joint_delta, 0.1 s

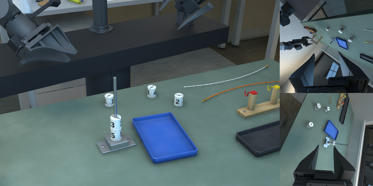R joints -23 -20 142 31 48 58, 323 -260 177, 56 48 -67, 72 12 68, 47. L joints 22 -28 149 3 49 23, 266 83 197, 34 -84 -43, 51 54 -67, 75. Camera 1138 -552 555, -74 45 -50, 51 86 1

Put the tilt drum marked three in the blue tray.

R534521482472538465500
